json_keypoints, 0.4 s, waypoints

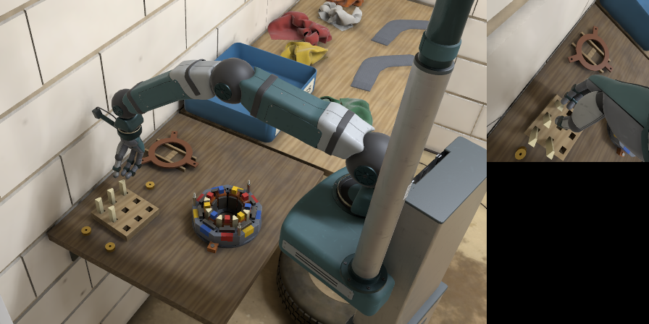R 686 211 105, -8 60 -80, 11 -79 -60, 26, tips 15 26 124, 24 67 126, 6 67 125. Base. Camera -300 812 1214, 48 -55 -68, -72 -70 5
{"arm": {"points": [695.2, 139.0, 200.9, 683.1, 228.6, 118.8, 688.2, 192.5, 91.3], "thumb": [15.4, 26.3, 124.4], "index": [24.2, 67.1, 125.6], "middle": [6.3, 66.8, 125.0]}, "base": [0.0, 0.0, 0.000]}

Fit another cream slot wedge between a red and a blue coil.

{"arm": {"points": [695.4, 138.5, 173.1, 683.1, 228.1, 91.0, 688.1, 191.9, 63.5], "thumb": [15.5, 26.4, 124.4], "middle": [6.2, 67.6, 125.1]}, "base": [-0.1, 0.0, 0.001]}
